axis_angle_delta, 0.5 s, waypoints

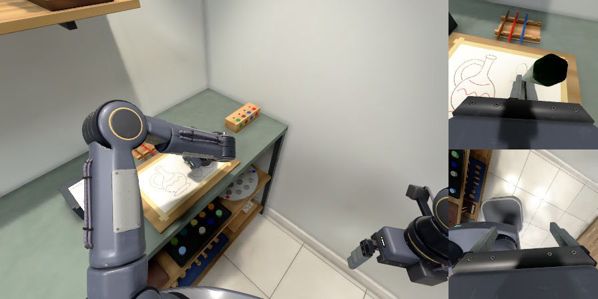R 241 -271 165, 0 0 -100, 0 -100 0, 110. L 558 266 40, 30 71 -63, 92 -39 0, 6. Base. Camera 51 16 628, 69 14 -71, 20 -98 0

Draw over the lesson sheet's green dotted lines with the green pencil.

right position: 0.0 0.0 0.0; rotation: -0.29 -0.96 0.03 0.1
left position: 1.8 4.0 0.4; rotation: -0.69 0.67 0.26 0.6; gripper: 0.0
base: 0.0 0.0 0.0
